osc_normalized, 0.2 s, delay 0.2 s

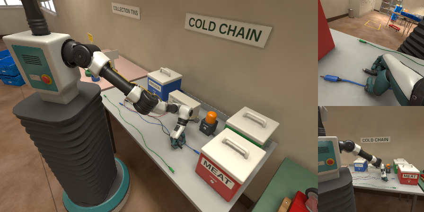R 33 -658 -3, -26 -28 -93, -74 67 1, 15, tips 17 26 106, 17 68 108, 6 44 74, -10 40 66, -22 39 60. Base. Camera -613 -629 771, 79 14 -60, 20 -98 4

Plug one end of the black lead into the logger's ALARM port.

[-0.002, -0.003, 0.007, 0.000, 0.000, 0.000, 0.85, 0.008, 0.027, 0.001, 0.009, -0.033, 0.002, 0.000, 0.000, 0.000, 0.000, 0.000, 0.000, 0.000, 0.000, 0.000, 0.000, 0.000, 0.000]
